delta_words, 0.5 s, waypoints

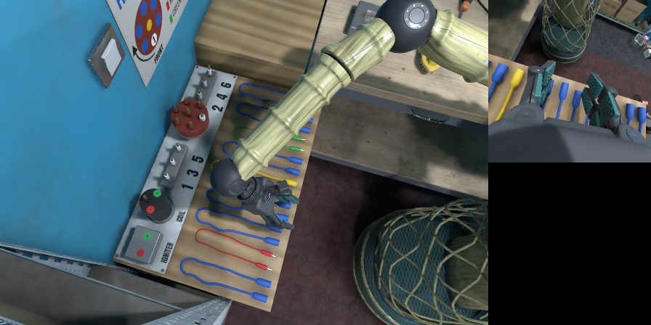R 126 876 196, 63 76 -16, -25 0 -97, 59. Camera 953, 2 93 36, 100 -2 0

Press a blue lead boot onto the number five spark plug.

R right 1 down 46 tipaway 0 close 35
